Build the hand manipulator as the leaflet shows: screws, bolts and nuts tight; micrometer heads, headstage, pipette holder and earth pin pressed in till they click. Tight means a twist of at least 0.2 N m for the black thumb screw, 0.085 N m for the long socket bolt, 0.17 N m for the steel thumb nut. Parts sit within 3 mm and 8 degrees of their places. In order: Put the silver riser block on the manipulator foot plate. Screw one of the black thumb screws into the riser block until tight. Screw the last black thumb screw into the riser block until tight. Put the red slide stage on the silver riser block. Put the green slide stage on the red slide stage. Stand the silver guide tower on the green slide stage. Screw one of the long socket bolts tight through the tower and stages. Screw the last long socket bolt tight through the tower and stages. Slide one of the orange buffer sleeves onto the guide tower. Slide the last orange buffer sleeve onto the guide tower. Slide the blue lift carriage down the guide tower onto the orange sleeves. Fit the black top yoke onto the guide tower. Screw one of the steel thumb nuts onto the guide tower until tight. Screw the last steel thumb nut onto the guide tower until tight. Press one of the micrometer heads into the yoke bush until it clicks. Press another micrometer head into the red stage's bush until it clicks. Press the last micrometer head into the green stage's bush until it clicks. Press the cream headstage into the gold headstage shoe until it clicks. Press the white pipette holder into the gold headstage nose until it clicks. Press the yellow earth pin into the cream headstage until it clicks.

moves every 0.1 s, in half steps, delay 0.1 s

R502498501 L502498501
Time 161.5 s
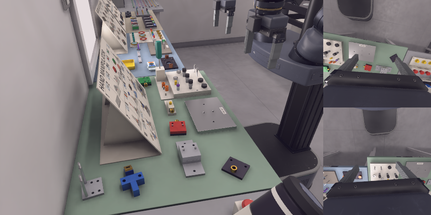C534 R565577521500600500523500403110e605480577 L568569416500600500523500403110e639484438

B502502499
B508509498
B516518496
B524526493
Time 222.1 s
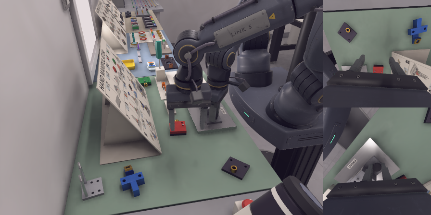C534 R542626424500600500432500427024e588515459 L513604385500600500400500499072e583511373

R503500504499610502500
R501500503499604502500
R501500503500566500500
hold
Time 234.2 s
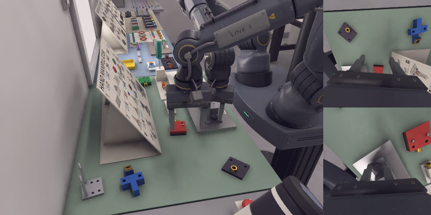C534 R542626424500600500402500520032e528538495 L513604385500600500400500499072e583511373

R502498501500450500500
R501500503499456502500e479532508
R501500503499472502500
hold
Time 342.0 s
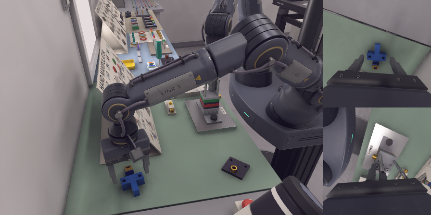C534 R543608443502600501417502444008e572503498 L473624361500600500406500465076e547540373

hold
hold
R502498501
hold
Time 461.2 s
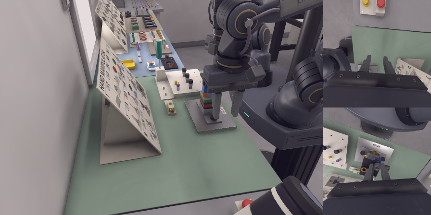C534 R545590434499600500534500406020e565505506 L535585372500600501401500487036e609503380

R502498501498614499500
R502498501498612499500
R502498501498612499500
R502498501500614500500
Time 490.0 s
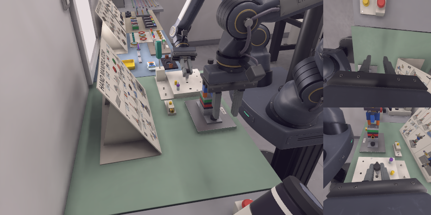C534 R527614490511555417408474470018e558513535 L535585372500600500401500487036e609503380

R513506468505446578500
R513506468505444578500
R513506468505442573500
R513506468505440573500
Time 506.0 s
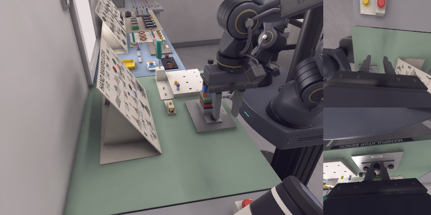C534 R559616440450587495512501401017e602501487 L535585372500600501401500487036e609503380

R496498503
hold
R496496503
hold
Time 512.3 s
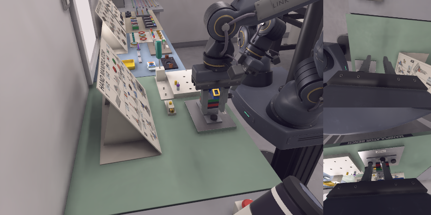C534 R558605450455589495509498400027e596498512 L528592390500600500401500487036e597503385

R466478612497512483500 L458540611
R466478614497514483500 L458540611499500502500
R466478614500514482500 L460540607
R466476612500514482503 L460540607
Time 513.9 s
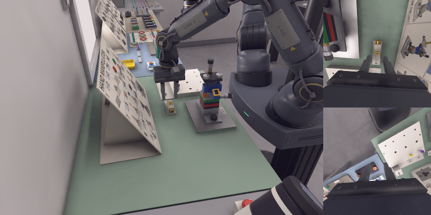C534 R531587537500600499471499404038e605518562 L504620451500600500401500487036e559517418

hold
hold
hold
hold
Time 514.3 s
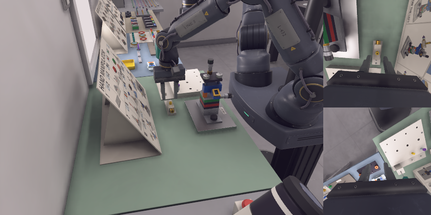C534 R531587538500600500471500404038e605518562 L504620451500600500401500487036e559517418

R502498496 L502500496
R503498495
L502498496
hold
hold
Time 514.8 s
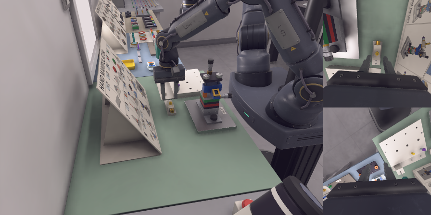C534 R531587537500600500471500404038e605518562 L504620451500600500401500487036e559517418

L503516499
L503534499
L503540499
L503536499
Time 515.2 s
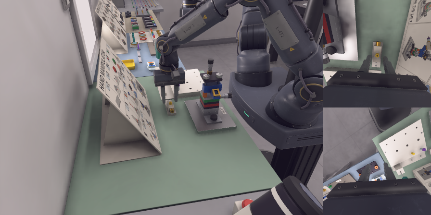C534 R531587537500600500471500404038e605518562 L504627451500600500401500487036e557519419

L503520499
L501506498
hold
L503498499500500500464
L503498499
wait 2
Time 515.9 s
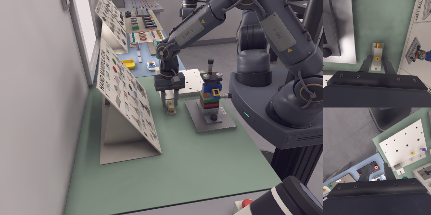C534 R531587537500600500471500404038e605518562 L504629451500600500401500487036e556520420

hold
hold
hold
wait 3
L501486498
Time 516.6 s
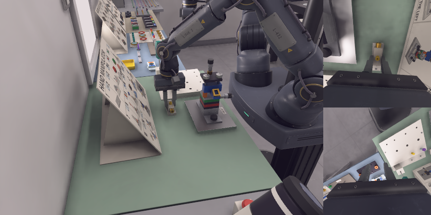C534 R531587537500600500471500404038e605518562 L504629451500600500401500487021e556520420

L503470495502500501500
L513448477508500502500e532470466
L526434455515500501500e548456436
L536426433521502501500
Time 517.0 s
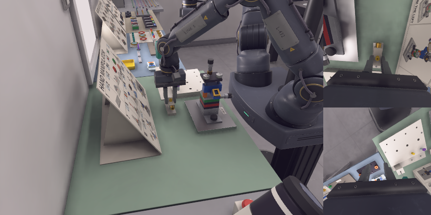C534 R531587537500600500471500404038e605518562 L506619447499600505401500487021e562514413

L544424421525502503500
L547426416525502503500
L550430422526502501500
L562434430526502501500
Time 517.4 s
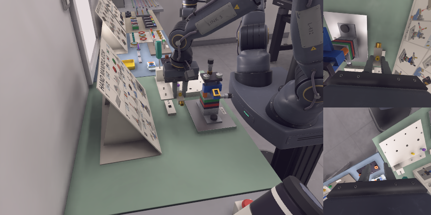C534 R531587537500600500471500404038e605518562 L515604430497597524401500488021e580506391

L580440439528502502500
L596452453528504502500
L600464468525504503500
L581486483519502502500
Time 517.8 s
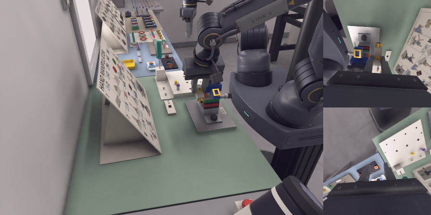C534 R531587537500600500471500404038e605518562 L534593419495590542401499490021e605503380

L555504497513500500500
L525508503
hold
hold
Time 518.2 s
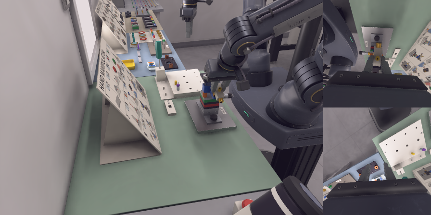C534 R531587537500600500471500404038e605518562 L541594419495588548401500490021e611503380

hold
hold
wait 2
L503506499504500502500
L504512502508500502500
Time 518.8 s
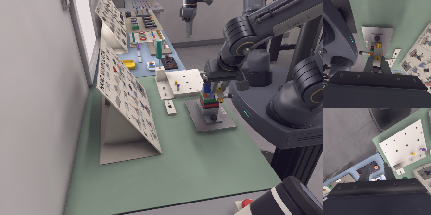C534 R531587537500600500471500404038e605518562 L541595419495587548401500490021e611503380

L503512504
L502508505
L502506505
L503506504502500501500
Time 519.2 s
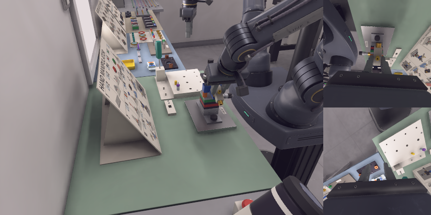C534 R531587537500600500471500404038e605518562 L541597420495586551401500490021e609503380

L502504501
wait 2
L501504503
L502508505
L500514509
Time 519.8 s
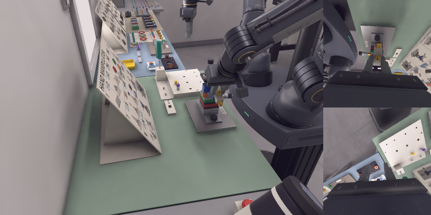C534 R531587537500600500471500404038e605518562 L541598421494585552401499490021e609503380

L501516512
L500516509
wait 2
L502510505
L502504501
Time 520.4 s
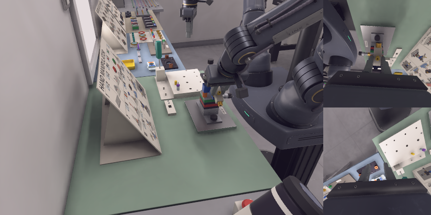C534 R531587537500600500471500404038e605518562 L541598421494585552401499490021e608503380

L503498499
L502494496
L503492495
hold
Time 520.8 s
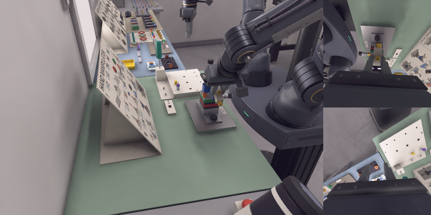C534 R531587537500600500471500404038e605518562 L541597421494586551401500490021e609504380

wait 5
L502500496
L501502498500500500510
L501502498500500500509
hold
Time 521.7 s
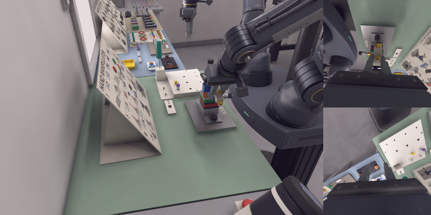C534 R531587537500600500471500404038e605518562 L541597421494586551401500490026e609503380

hold
L502500501
hold
hold
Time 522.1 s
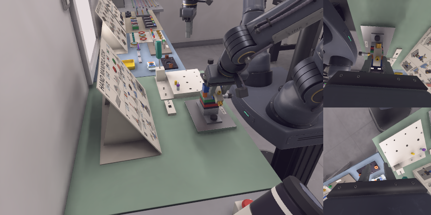C534 R531587537500600500471500404038e605518562 L541598421494586551401500490030e608503380

hold
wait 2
L503480488
L504464478501498498500
L499462479504482486500
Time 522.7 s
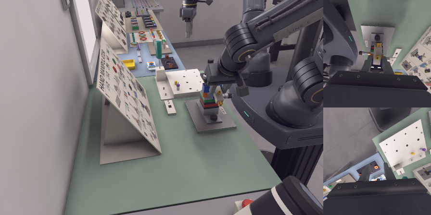C534 R531587537500600500471500404038e605518562 L542594419494586551401500489030e611503380

L492472489510464469500
L486484498513446453500
L482492505515434441497
L482496509513430431500
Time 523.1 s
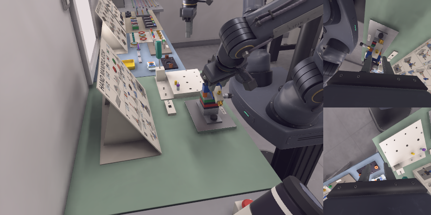C534 R531587537500600500471500404038e605518562 L538590418502581559422538451030e606504380

L480498510512432428500
L480498510509434429500
L480496510507434426500
L481496511505436425500e443508513
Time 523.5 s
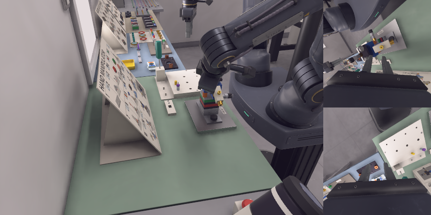C534 R531587537500600500471500404038e605518562 L534589420512574567475567430027e593505380

L480496508500440425500e444510515
L480496508498442420500e444514515
L482496509498444420500e445516514
L481498511495446418497
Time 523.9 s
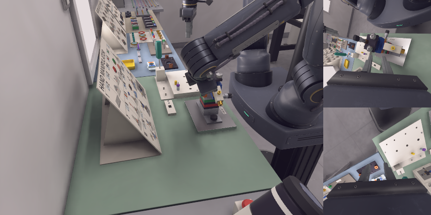C534 R531587537500600500471500404038e605518562 L529589422523562575552557436027e581508384

L482500514492450419500
L483504521490456422500
L481512531492464434500
L475528552495476455500
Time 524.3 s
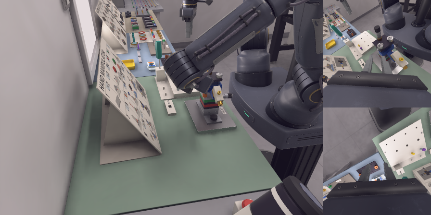C534 R531587537500600500471500404038e605518562 L525590427531554579587519454024e570512388

L473542571497488479500
L471554588498496490500
L472558595499496493500
L471562599499496493500
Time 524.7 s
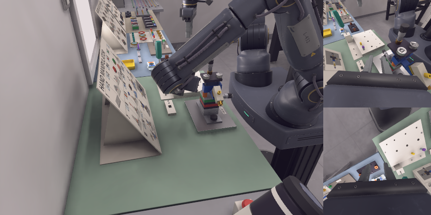C534 R531587537500600500471500404038e605518562 L518601445533551579591506458024e557519395

L471562597498496495500e445542556
L471562599498496495500e447548561
L473558594500494496500e455548554
L486550580500496496500
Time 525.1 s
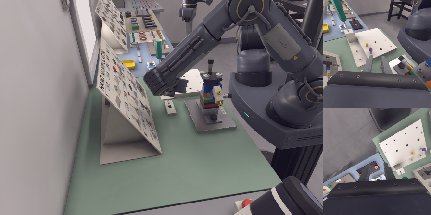C534 R531587537500600500471500404038e605518562 L512616468533550580592501461024e546529407

L502534556
L505518531
hold
hold
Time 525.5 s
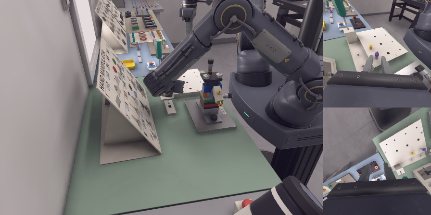C534 R531587537500600500471500404038e605518562 L512619474533550580592500462024e543532411

hold
hold
L507506512
L513514528
L515518534
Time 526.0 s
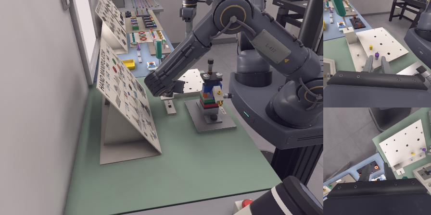C534 R531587537500600500471500404038e605518562 L513621477533550580592500461024e543533413

L512516526
L508510515
hold
hold
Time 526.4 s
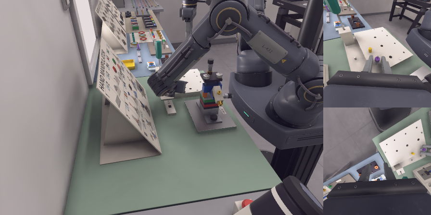C534 R531587537500600500471500404038e605518562 L515624481533550580592500462024e542534415

L501498498500498500476
hold
L503498499500500500500
hold
hold
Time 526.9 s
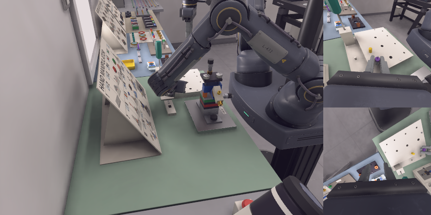C534 R531587537500600500471500404038e605518562 L515623481533550580592500462013e542534415

hold
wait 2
L501482498
L503466495503502504500
L508460473508510520500
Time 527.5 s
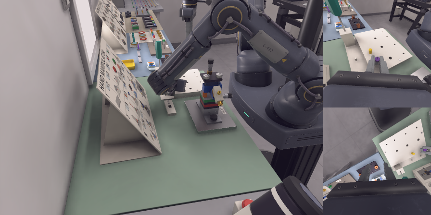C534 R531587537500600500471500404038e605518562 L515620480533550580592501461013e544532414

L513466449515520538500
L517476422523530558500
L521486404530538572500
L524490394530542581500e526482417
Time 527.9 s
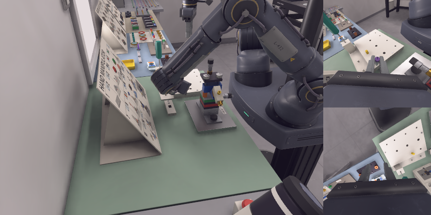C534 R531587537500600500471500404038e605518562 L518615466529549582575542448013e549526400

L526492395529542583500e530484423
L525492397528542584500
L524492398528542582500
L523490396525542583500
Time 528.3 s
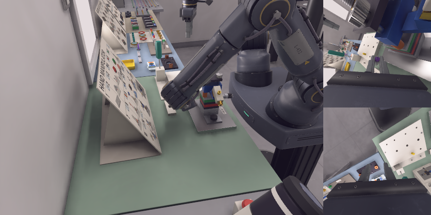C534 R531587537500600500471500404038e605518562 L523613444524548584518583447013e556524383

L523490396524540585500
L526492399522540584500
L529492403522540584500
L538494405521540585500
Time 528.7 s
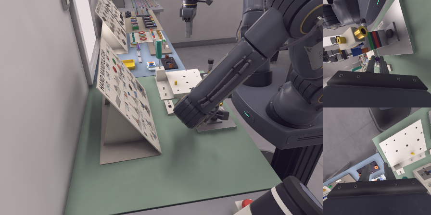C534 R531587537500600500471500404038e605518562 L529611419518547586444577470013e566523369

L549496415520538585500
L560496425518538584500
L563496437514534578500e555488473
L549490466510526558500e543486489
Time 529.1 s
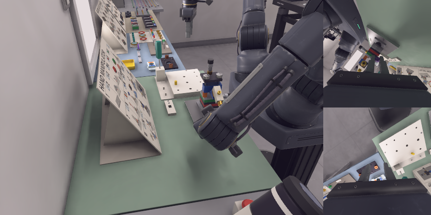C534 R531587537500600500471500404038e605518562 L540611405514546588408538495013e578522360

L532486493507518537500e529488499
L516490503504510520500e515492501
hold
hold
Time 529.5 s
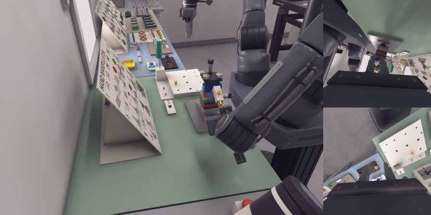C534 R531587537500600500471500404038e605518562 L544609404513545588402521504013e583520360

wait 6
L504498502
hold
hold
hold
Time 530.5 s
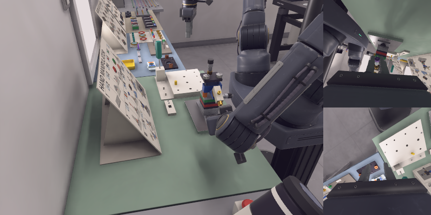C534 R531587537500600500471500404038e605518562 L544609404513545588402522503013e583520360

L500494504
L498490508
L499490511499502502500
L499492511
L500492509
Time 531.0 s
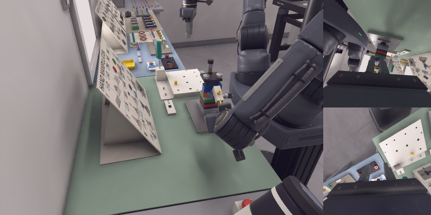C534 R531587537500600500471500404038e605518562 L543608406514546588402521504013e583519361

L500494509
L502496505
hold
hold
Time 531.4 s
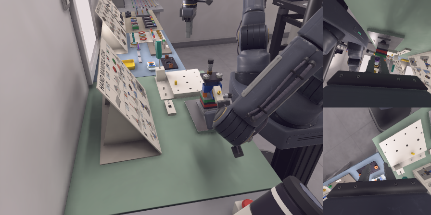C534 R531587537500600500471500404038e605518562 L543607407514546588402521504013e583518361

L502498501
hold
L502498505
L500498509
L500498513
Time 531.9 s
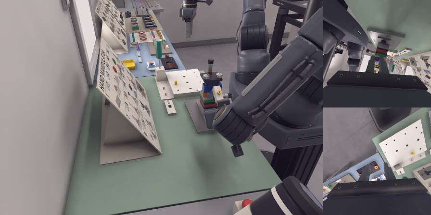C534 R531587537500600500471500404038e605518562 L543607408514546588402521504013e583518361

L500498518
L500496522
L499496526
hold
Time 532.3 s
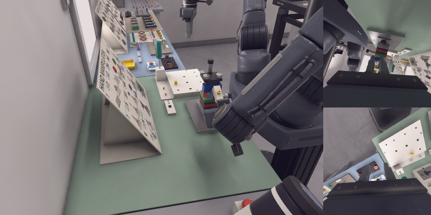C534 R531587536500600500471500404038e605518562 L543607408514547587402521504013e584518362

hold
hold
L503498517
L504498511
L503500504
